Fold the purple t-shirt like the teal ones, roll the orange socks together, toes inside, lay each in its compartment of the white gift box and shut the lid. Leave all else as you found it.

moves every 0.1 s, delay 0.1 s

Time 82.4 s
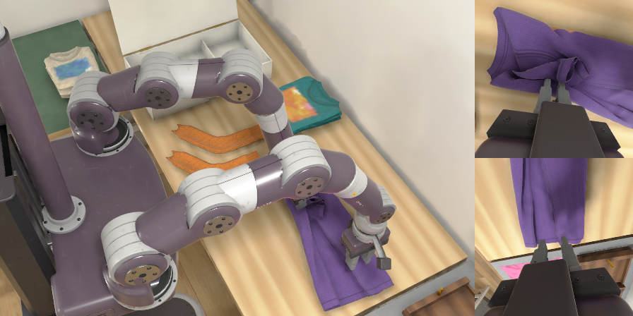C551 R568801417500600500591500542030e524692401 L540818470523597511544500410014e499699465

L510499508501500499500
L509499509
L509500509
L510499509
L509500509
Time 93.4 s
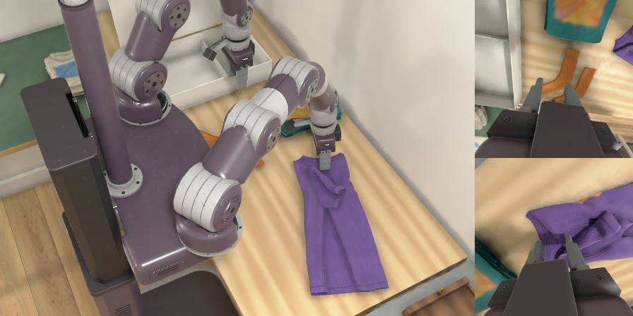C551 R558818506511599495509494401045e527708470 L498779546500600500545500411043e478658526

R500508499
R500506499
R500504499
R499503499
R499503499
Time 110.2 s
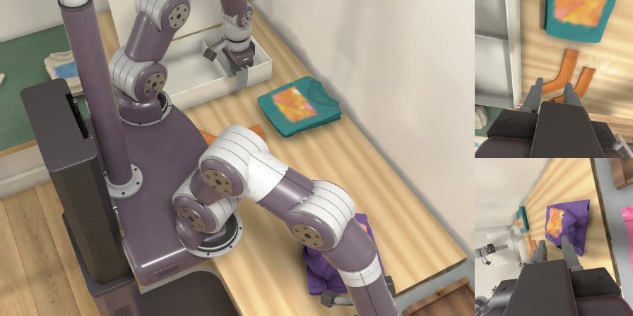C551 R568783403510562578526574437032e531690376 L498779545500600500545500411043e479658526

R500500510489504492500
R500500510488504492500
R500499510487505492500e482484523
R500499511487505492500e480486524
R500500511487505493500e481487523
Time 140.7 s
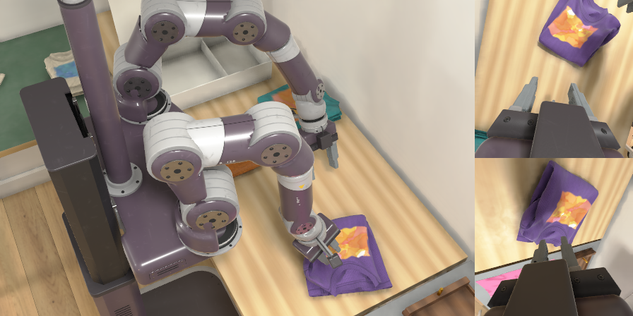C551 R553799421541590512568460561028e511680410 L553795479522591465415500447063e500686495

R504493508505509502500 L486491519504483504496
R503492508505510503500 L486491519504482504500
R502492508505510503500 L486492519504482505500
R502492508505510504500 L486492519504483505500
R502492508505510505503 L486493518504483505497
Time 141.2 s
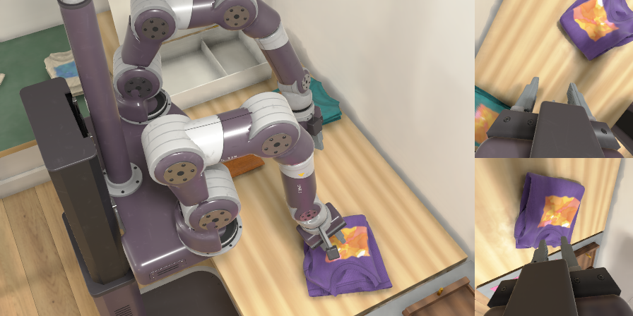C551 R556795426541591512580459544028e511677412 L546791489525595479437500423059e496677497

R503492508505511505500 L487494517504482505500
R503492508504511505500 L487494517503483505500
R502492508504511505500 L487494517502484505500
R502492508504511506500 L488494516502484505497
R502493507503511506500 L488495515502485505500
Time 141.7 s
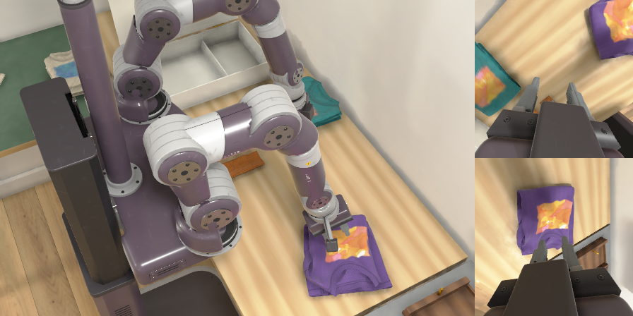C551 R557791430534593512591465522031e511673414 L538787499520598493466500406053e497668499

R503494507503511506500 L489496514502486505500
R503494507503512506500 L490496513501487505500
R503494508502513507503 L490496512501488504500
R503494508501514508500 L491496510501489504500
R504494508501514509500 L493497509501491503497
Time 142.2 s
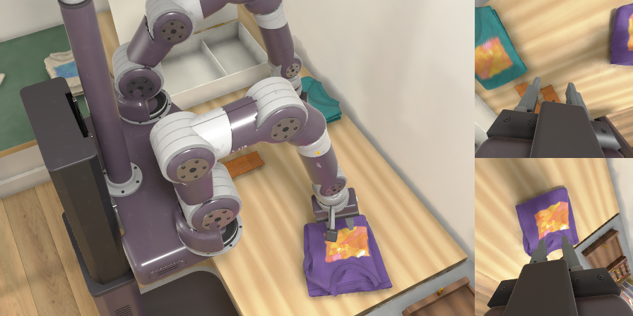C551 R559788433526596510597474501034e514672416 L534785506513599498488500401053e498665501

R505494507500515510500 L494497508500492502500
R505494507499514510500 L494498506500494502500
R504494507499514509500 L496498503500496502500
R504495507498513508500 L497499502500497501500
R503496505498512507500
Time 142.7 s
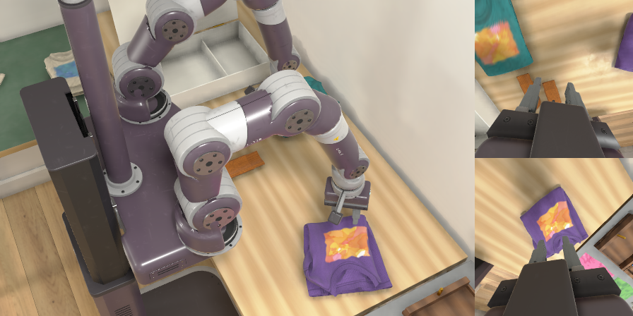C551 R562785438509600504596492473034e520672420 L531784509509600500502500400050e497664503

R503496504498510506500 L499499500
R501497503498507505500
R501498502499504503500
R500499501500502501500
hold
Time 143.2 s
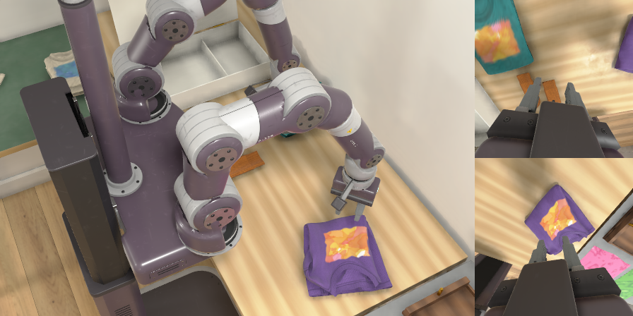C551 R564784440500600500592500460034e523673422 L531784510509600500503500400050e497664503

hold
hold
hold
L499500501
hold
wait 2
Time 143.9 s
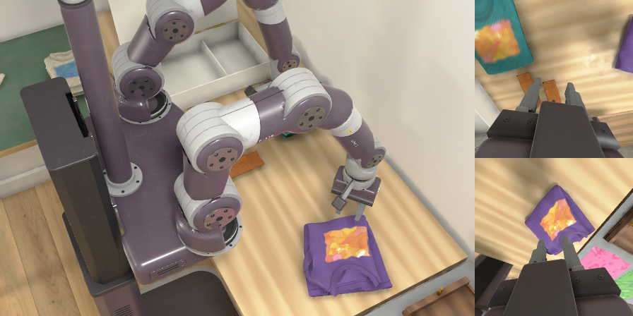C551 R564784440500600500592500460034e524673422 L531784510509600500503500400050e497664503

B498502501
B493509502
B485519505
B477529507
B470537510
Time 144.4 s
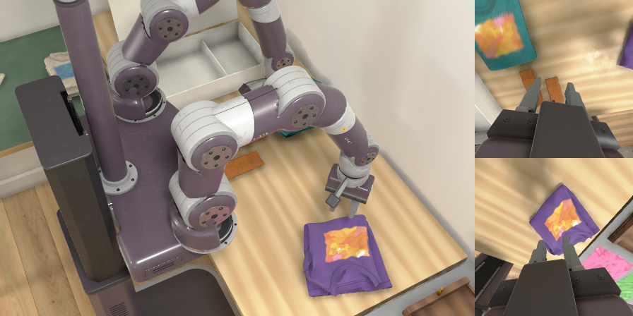C551 R559785443500600501592501461034e519673424 L525784513508600501504500400050e493664505

B464544511
B461548512
B459550513
B459550514
B460548513
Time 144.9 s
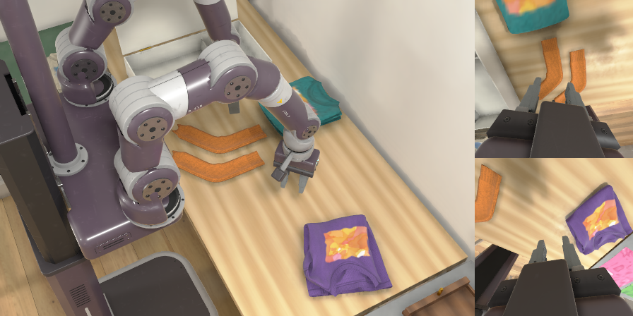C551 R529784461500600500594500465034e493673439 L493784529509600501508500400050e463664519

B464544511
B470537510
B477529508
B484519505
B492509502
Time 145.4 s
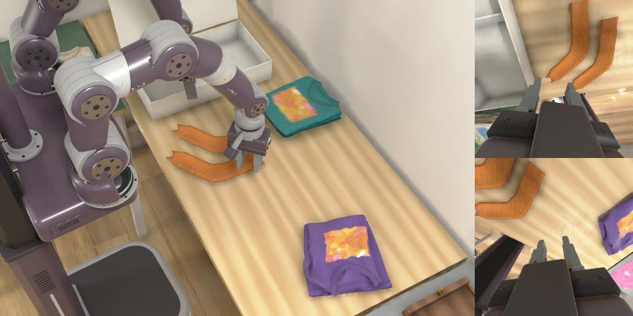C551 R504784475501600500595499468034e468673452 L465784542509600501512500401050e435664531

L502499498
hold
hold
hold
hold
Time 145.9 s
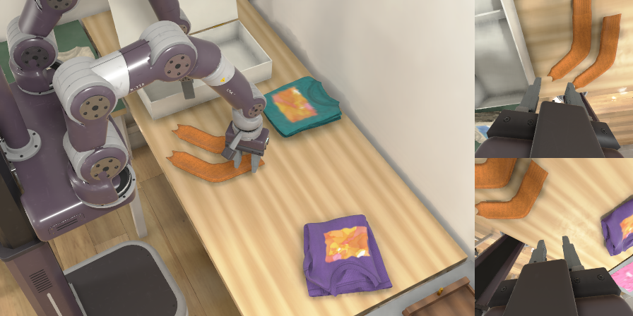C551 R504784475500600500595500468034e465673453 L465784542508600501512500401050e432664532

hold
hold
hold
R500500501500499500500
R499499503500498500503
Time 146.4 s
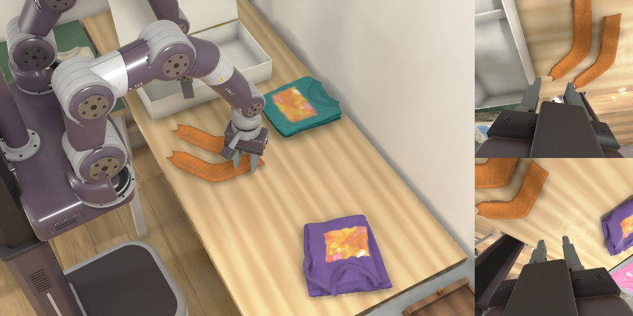C551 R504784475500600500595500469034e465673453 L464784542509600501512500401050e432664532

R499500505500496500500 L499500499500501500500
R500500508500494500500 L499501499500502500503
R501501511500492500500 L499502499500503500500
R501501513500490500504 L499503499500503500500
R501502514500488500500 L499503498500503500500
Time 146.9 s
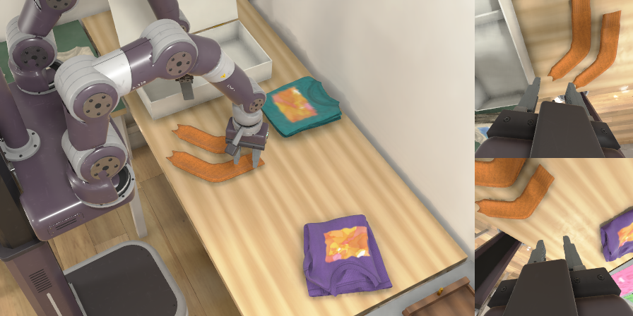C551 R504785479500600500598500478042e466674455 L464785542509600501509500400053e432664532

R502501516501487499500 L499503498501504501500
R501502518501486500500 L499504498501504501500
R501502519500485500505 L499505498500504500504
R502503520500484500500 L499505498500505500500
R502503521501483500503 L498505498500505501500
